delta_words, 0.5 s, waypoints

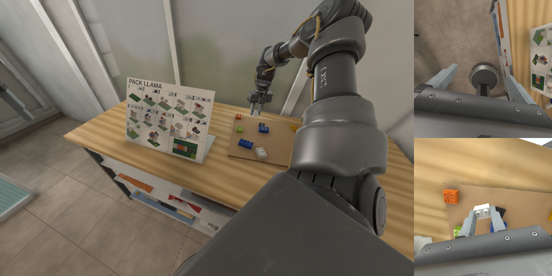R 266 418 653, 0 100 1, 100 0 7, 31. L -484 187 243, 0 100 0, 78 0 63, 110. Base. Head -39 43. Camera 489, 0 68 73, 100 0 0

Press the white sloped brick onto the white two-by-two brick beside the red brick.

R right 74 up 27 near 39 cw 33 close 31 L right 0 E501500
